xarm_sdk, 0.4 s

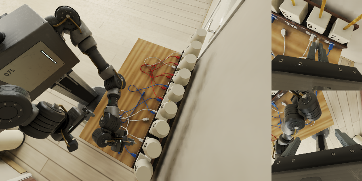R 456 -32 1210, 0 0 -100, 0 -100 0, 110. L 651 39 956, 56 32 -76, 48 -88 -1, 11. Camera 668 110 1728, -26 23 -94, 74 67 -4
right.set_servo_cartesian([456.1, -31.9, 1209.8, -180.0, 0.0, 0.0])
right.set_gripper_position(850)
left.set_servo_cartesian([651.2, 39.1, 955.7, -179.5, -40.3, 28.5])
left.set_gripper_position(83)

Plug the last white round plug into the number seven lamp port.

right.set_servo_cartesian([455.9, -31.5, 1209.9, -180.0, 0.0, 0.0])
left.set_servo_cartesian([690.0, -21.6, 937.6, -179.8, -40.2, 15.6])
left.set_gripper_position(0)
